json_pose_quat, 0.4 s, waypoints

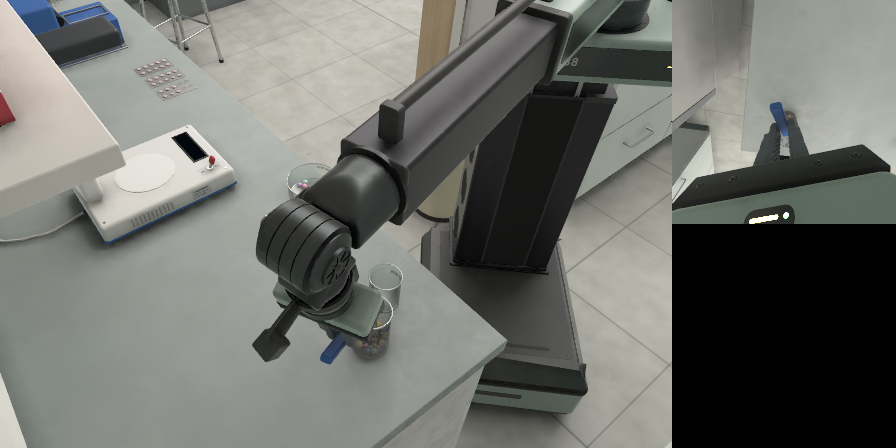R 711 -400 166, -28 9 -95, -31 -95 0, 15. Camera 1092 -348 767, -68 -11 -72, -14 99 -1
{"arm": {"position": [0.711, -0.400, 0.166], "rotation": [0.025, -0.976, 0.156, 0.148], "gripper": 0.015}}

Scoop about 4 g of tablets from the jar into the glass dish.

{"arm": {"position": [0.711, -0.400, 0.173], "gripper": 0.000}}
